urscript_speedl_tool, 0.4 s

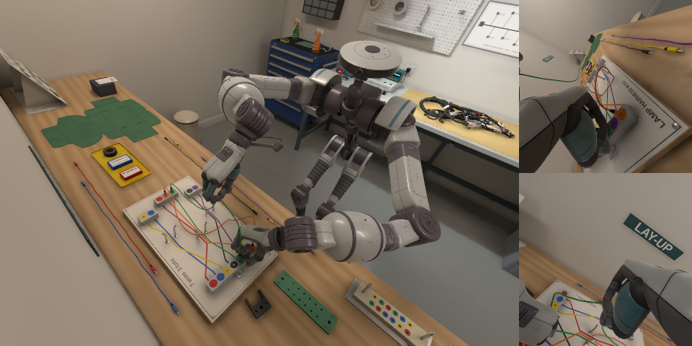R -63 519 449, -10 99 -10, -67 -14 -72, 0, tips 24 50 134, 28 64 135, 9 55 78. L 20 723 377, -34 89 -29, 72 6 -69, 0, tips 21 -49 132, 28 -62 134, 9 -54 83. Base. Camera 777, 7 67 74, 99 -11 0

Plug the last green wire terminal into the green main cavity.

speedl(in_tool([0.000, 0.000, 0.000, 0.00, 0.00, 0.00]), a=5) # right
rq_move(254) # right
set_thumb([0.000, 0.000, 0.000]) # right
set_index([0.000, 0.000, 0.000]) # right
set_middle([0.000, 0.000, 0.000]) # right
speedl(in_tool([-0.007, -0.002, -0.015, 0.00, 0.00, 0.00]), a=5) # left
rq_move(255) # left
set_thumb([-0.005, 0.023, 0.006]) # left
set_index([-0.006, -0.028, 0.010]) # left
set_middle([0.000, 0.000, 0.010]) # left
set_base([0.000, 0.000, 0.000])
